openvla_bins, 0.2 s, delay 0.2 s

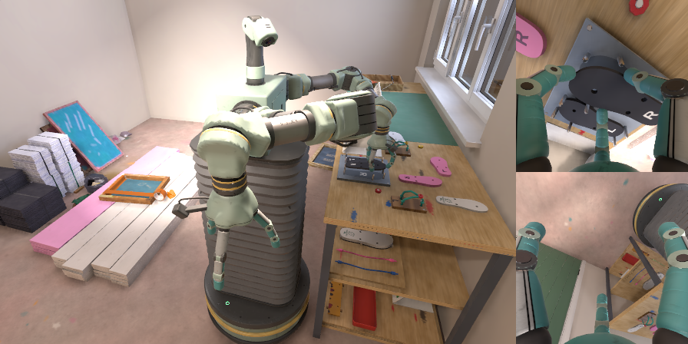R -44 154 584, 2 86 52, 30 -50 81, 142, tips 0 -82 147, 71 41 147, -71 41 147. L 511 -31 1267, 8 86 50, -70 41 -59, 71, tips 0 40 146, 40 -22 146, -40 -23 147. Base. Camera 709, -3 -86 -52

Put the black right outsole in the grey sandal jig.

128 128 128 128 128 128 255 128 128 128 128 128 128 128 128 128 128 134 132 130 126 131 102 128 128 128 128 128 128 128 128 128 128 128 128
